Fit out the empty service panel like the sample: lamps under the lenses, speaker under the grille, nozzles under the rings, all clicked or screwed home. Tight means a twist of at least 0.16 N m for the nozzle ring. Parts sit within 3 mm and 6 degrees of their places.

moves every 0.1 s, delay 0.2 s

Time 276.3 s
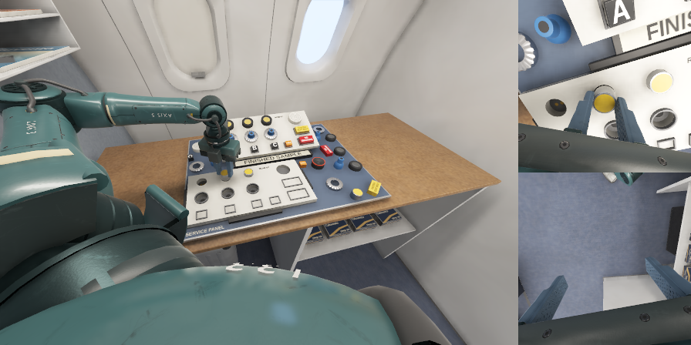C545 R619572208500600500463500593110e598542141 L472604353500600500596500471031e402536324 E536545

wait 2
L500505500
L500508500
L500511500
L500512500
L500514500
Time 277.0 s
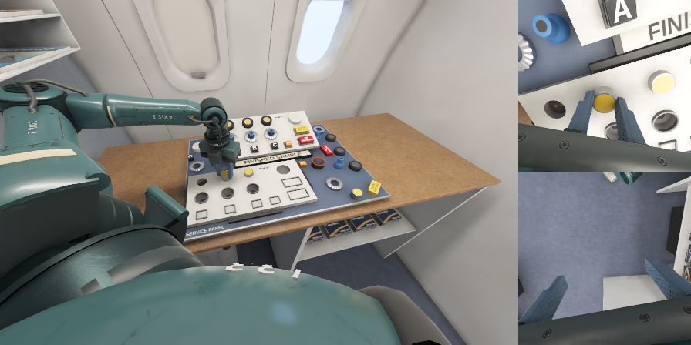C545 R619572208500600500463500593110e598542141 L472606353500600501596500471031e403536325 E536545

L500517500
L499518500
L499517500
hold
hold
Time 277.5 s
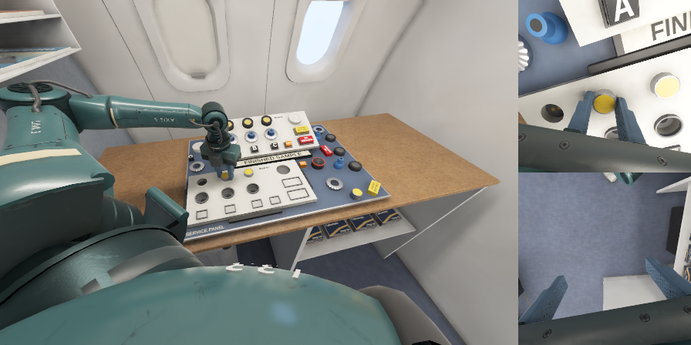C545 R619572208500600500463500593110e598542141 L472608353500600501596500471031e403537325 E536545

hold
L500509500
L500505500
L500503500
L500500500
hold
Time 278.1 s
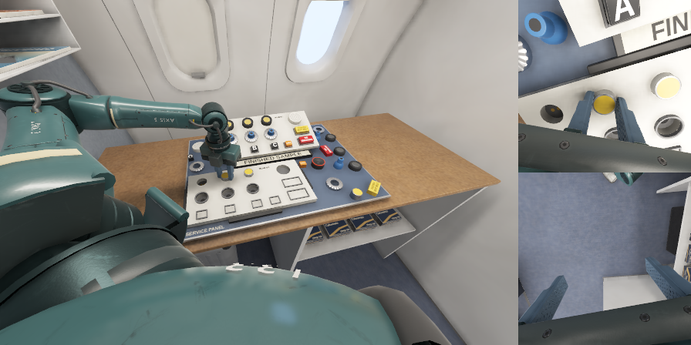C545 R619572208500600500463500593110e598542141 L472608353500600501596500471031e403537325 E536545

L500499500
hold
hold
L500499500499500500510
hold
hold
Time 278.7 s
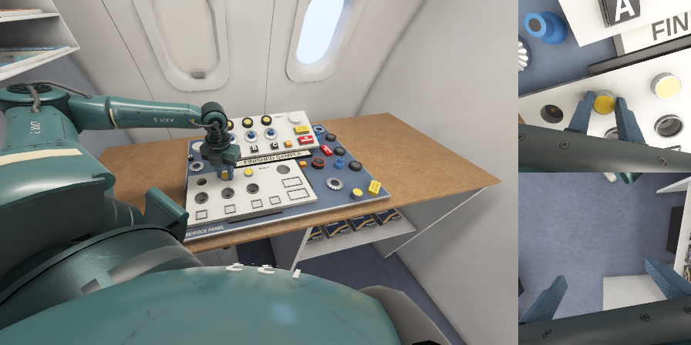C545 R619572208500600500463500593110e598542141 L472608353500600501596500471037e403537325 E536545

hold
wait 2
L500494500500500500504
L502486499
L513482498
L527482496500501500500
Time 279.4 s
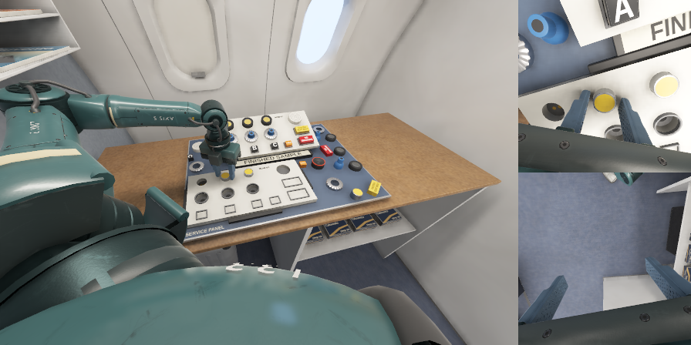C545 R619572208500600500463500593110e598542141 L472604353500600500596500471045e403536324 E536545

L543483494500502500500
L553485492500503500500e544478528
L558488491500504500500
L560491491500504500500
L561494491500505500500
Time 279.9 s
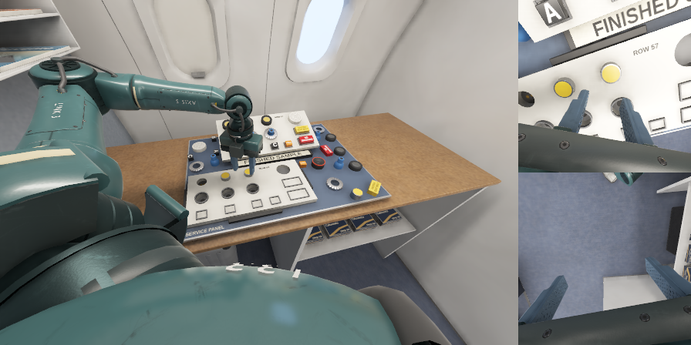C545 R619572208500600500463500593110e598542141 L494596349500600500594500467045e421527336 E536545

L561495491500505500500
L561496490500505500500
L562498491500505499500e561494506
L561500491500506499500e560496501
L562501491500506499500
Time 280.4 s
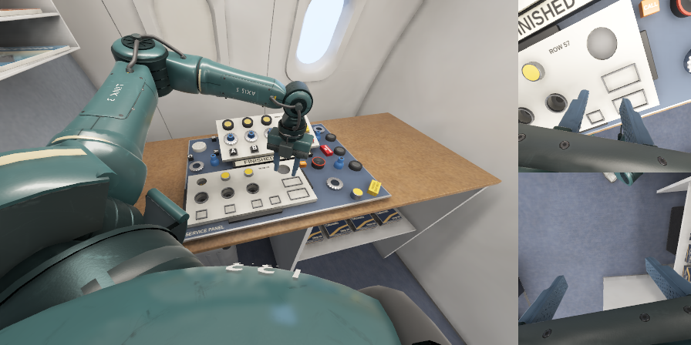C545 R619572208500600500463500593110e598542141 L527594343500600500591500459045e453523343 E536545

L561503491500505499500
L561504491500504499500
L559506492500504500500
L556508492500504500500
L549510493501503499500
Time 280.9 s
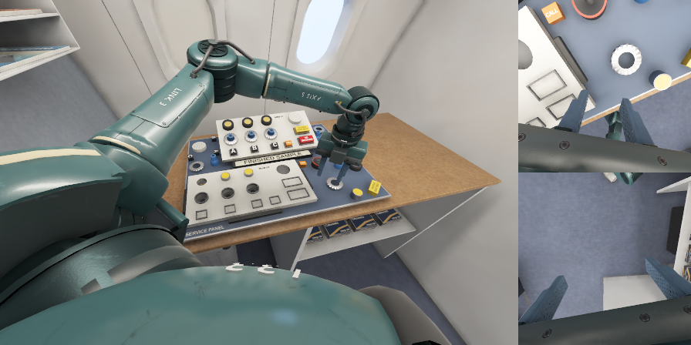C545 R619572208500600500463500593110e598542141 L559595337500600499587499451045e484526338 E536545

L538511495501502499500
L525510498
L514508499
L507505500
L503502501501501500500
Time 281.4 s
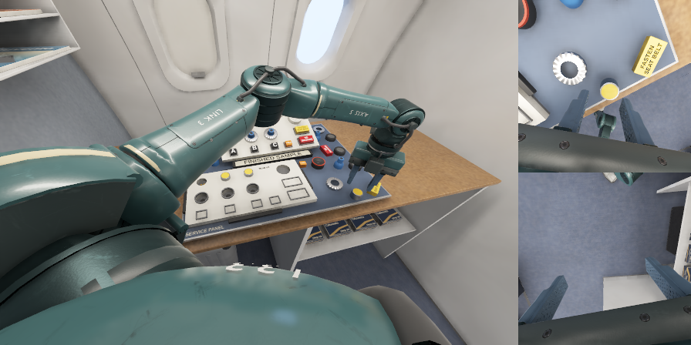C545 R619572208500600500463500593110e598542141 L577600334500600499586499448045e502533329 E536545

hold
hold
hold
L499505499
L499511498500500499500
L499516499
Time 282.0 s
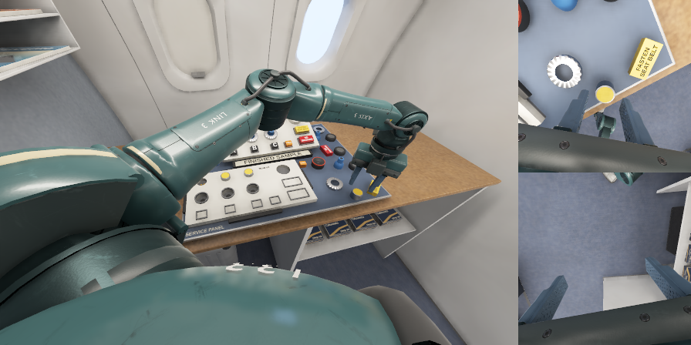C545 R619572208500600500463500593110e598542141 L578602334500600500585499448045e503533329 E536545

L500516500
L500512500
L500508500
L500504500
hold
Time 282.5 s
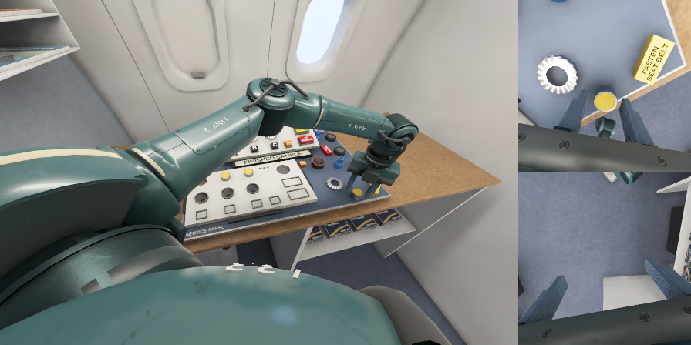C545 R619572208500600500463500593110e598542141 L577608334501600499585499448045e503537329 E536545

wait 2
L500500500500500500460
L500500500500500500460
L500500500500500500460
L500500500500500500464
hold
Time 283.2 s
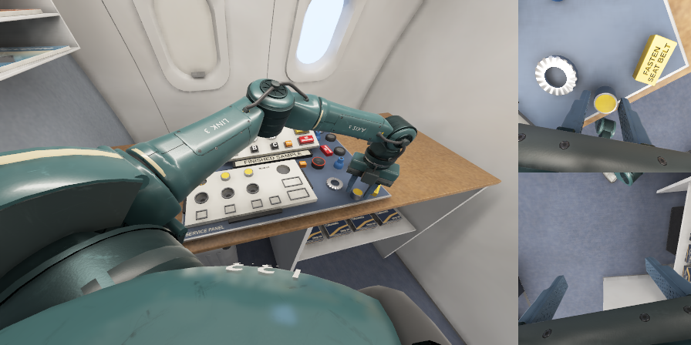C545 R619572208500600500463500593110e598542141 L577609334501600499585499448032e503537329 E536545

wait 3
L498494500
L492487501
L478483503500501500500
L462483504
L449485505499502500500e450479524
